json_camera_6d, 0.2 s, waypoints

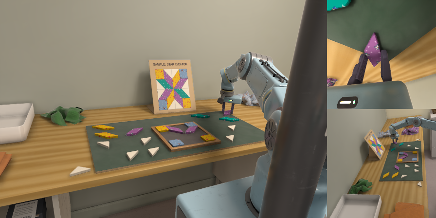R 328 7 1211, -1 91 40, -94 -15 31, 32. Base. Camera 405, 4 -95 -32
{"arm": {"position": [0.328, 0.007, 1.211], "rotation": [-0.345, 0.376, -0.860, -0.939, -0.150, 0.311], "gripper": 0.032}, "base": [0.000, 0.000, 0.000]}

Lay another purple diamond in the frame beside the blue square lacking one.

{"arm": {"position": [0.328, 0.007, 1.212], "rotation": [-0.344, 0.377, -0.860, -0.939, -0.149, 0.311], "gripper": 0.029}, "base": [0.000, 0.000, 0.000]}
